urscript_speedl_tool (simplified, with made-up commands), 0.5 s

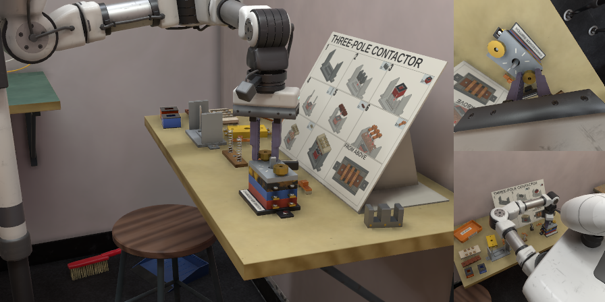R 70 345 993, 0 100 0, -97 0 25, 24. Base. Camera 424, 0 32 95, 100 0 0

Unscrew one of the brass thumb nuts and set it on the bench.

speedl(in_tool([0.001, 0.001, 0.002, 0.00, 0.00, -2.09]), a=5)
rq_move(223)
set_base([0.000, 0.000, 0.000])
